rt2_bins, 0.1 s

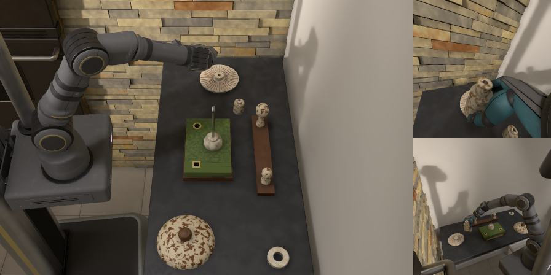R 478 279 167, -29 40 -87, 80 60 1, 36, tips 13 14 105, 20 62 105, 5 62 105. Base. Camera 383 -779 1134, 7 61 -79, 99 -11 0

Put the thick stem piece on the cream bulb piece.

0 131 112 138 128 128 127 188 128 128 128 128 128 128 128 128 128 128 128 128
